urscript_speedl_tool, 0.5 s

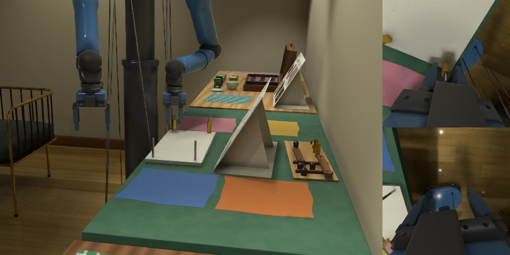R -331 410 1533, 0 100 0, -100 0 -7, 94. L -64 479 1899, 0 100 0, -100 0 -9, 40. Base. Camera 1338, 0 26 97, 100 -2 0

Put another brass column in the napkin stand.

speedl(in_tool([0.000, 0.000, 0.000, 0.00, 0.00, 0.00]), a=5) # right
rq_move(0) # right
speedl(in_tool([-0.001, -0.001, -0.043, 0.00, 0.00, 0.00]), a=5) # left
rq_move(146) # left
set_base([0.000, 0.000, 0.000])
